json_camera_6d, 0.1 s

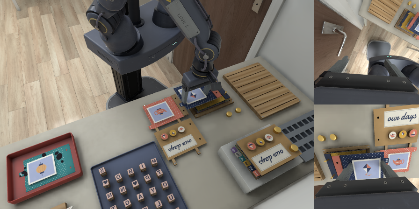R 142 -33 757, -1 59 81, -91 33 -26, 83. L 300 -526 774, -1 59 81, -70 57 -42, 110. Base. Camera 668, 1 -59 -81
{"right": {"position": [0.142, -0.033, 0.757], "rotation": [0.419, 0.735, -0.534, -0.908, 0.331, -0.257], "gripper": 0.083}, "left": {"position": [0.300, -0.526, 0.774], "rotation": [0.713, 0.569, -0.409, -0.701, 0.573, -0.425], "gripper": 0.110}, "base": [0.000, 0.000, 0.000]}

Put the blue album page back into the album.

{"right": {"position": [0.162, -0.038, 0.764], "rotation": [0.419, 0.734, -0.535, -0.908, 0.334, -0.253], "gripper": 0.073}, "left": {"position": [0.299, -0.526, 0.774], "rotation": [0.713, 0.569, -0.410, -0.701, 0.573, -0.425], "gripper": 0.110}, "base": [0.000, 0.000, 0.000]}
